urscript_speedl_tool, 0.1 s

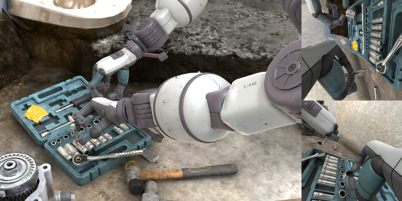R -125 745 1044, -26 93 -27, -83 -35 -43, 9, tips 24 36 134, 27 74 136, 9 56 79. L -186 722 847, -80 54 -27, 33 2 -94, 0, tips 24 -45 133, 27 -68 136, 9 -56 79. Camera 856, 2 58 81, 100 -3 0

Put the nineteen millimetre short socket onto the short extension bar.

speedl(in_tool([-0.014, 0.068, 0.033, -0.06, 0.16, -0.65]), a=5) # right
rq_move(255) # right
set_thumb([0.000, 0.000, 0.000]) # right
set_index([0.000, 0.000, 0.000]) # right
set_middle([0.000, 0.000, 0.000]) # right
speedl(in_tool([0.010, 0.003, 0.011, -0.22, -0.03, -0.14]), a=5) # left
rq_move(255) # left
set_thumb([0.000, 0.000, 0.000]) # left
set_index([0.000, 0.000, 0.000]) # left
set_middle([0.000, 0.000, 0.000]) # left
